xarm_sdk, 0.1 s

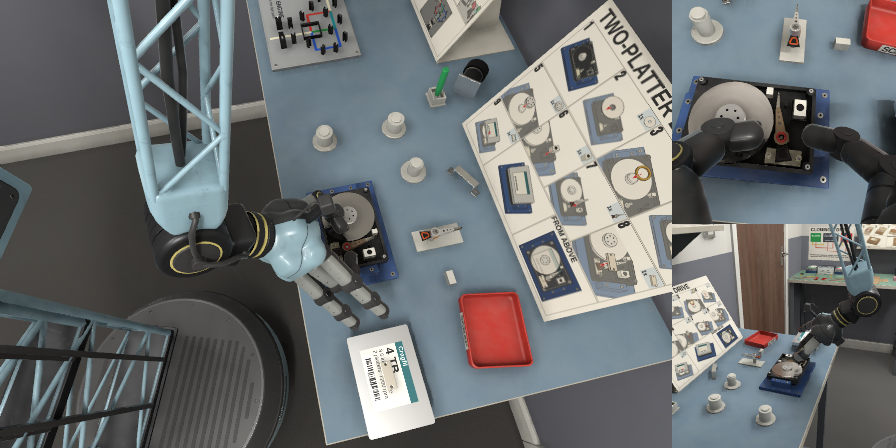R 469 303 73, 65 25 -71, 37 -93 1, 33, tips 0 -30 158, 30 125 157, 0 26 160, -30 125 157. Camera 472 103 658, -4 37 -93, 99 10 -1
arm.set_servo_cartesian([469.3, 302.9, 72.7, 179.6, -44.4, 21.8])
arm.set_gripper_position(186)
arm.move_thumb(0.0, -30.2, 157.6)
arm.move_index(30.3, 124.6, 156.8)
arm.move_middle(0.0, 26.3, 159.9)
arm.move_ring(-30.3, 124.5, 157.1)

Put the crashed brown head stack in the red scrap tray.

arm.set_servo_cartesian([469.1, 302.0, 61.5, 179.6, -44.4, 23.9])
arm.set_gripper_position(153)
arm.move_thumb(0.0, -27.2, 157.6)
arm.move_index(30.3, 124.9, 156.6)
arm.move_middle(0.0, 21.3, 159.9)
arm.move_ring(-30.3, 124.7, 157.5)
